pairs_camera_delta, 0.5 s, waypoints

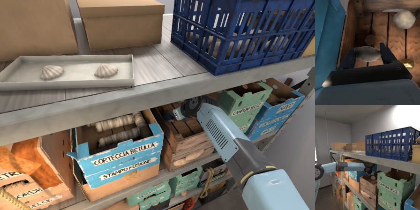R 70 43 783, -42 18 89, 80 -39 46, 70. Camera 1836, 4 -75 -66

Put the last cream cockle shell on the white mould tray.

position x=+32 y=+21 z=-160 rotation rx=+14.0 ry=-7.9 rz=+13.2 grip=-4
